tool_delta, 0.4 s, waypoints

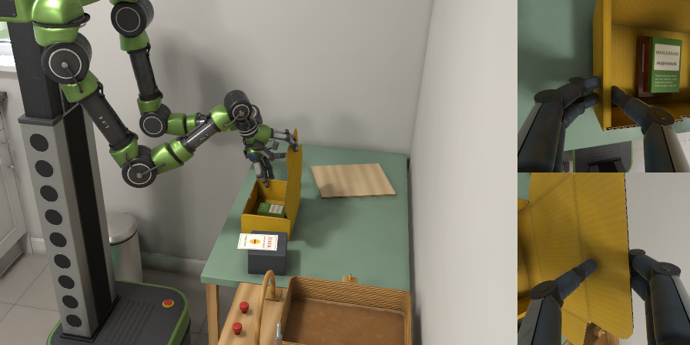R 102 835 1628, 86 48 17, 49 -86 -10, 17, tips 0 -17 146, 12 19 147, -12 16 147. L 35 1036 1775, 34 89 -29, -29 -19 -94, 7, tips 0 12 145, 12 -12 147, -12 -12 147. Base. Camera 1905, 0 49 87, 100 -1 0

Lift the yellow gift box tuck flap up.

R502476494475500490483t500516493i500486495m500489495 L500500500500500500493t500482491i500515493m500514493 B500500500
